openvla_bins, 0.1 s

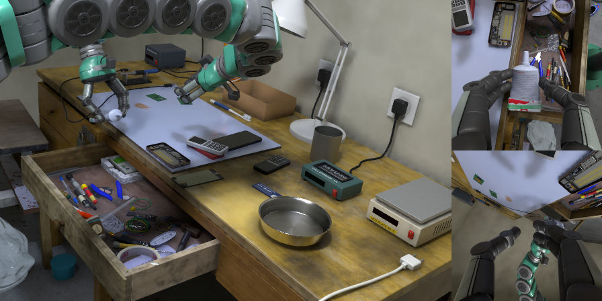R -99 -156 1301, -66 22 72, -42 69 -59, 20, tips 0 -19 145, 12 18 146, -12 18 146. L -294 -91 1329, 27 96 7, -73 25 -64, 39, tips 0 26 145, 12 -29 147, -12 -32 146. Camera 705, 12 -90 -42

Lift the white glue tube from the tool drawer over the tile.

124 130 132 128 128 128 39 128 128 128 128 128 128 128 128 128 142 123 137 122 129 121 50 128 128 128 128 128 128 128 128 128
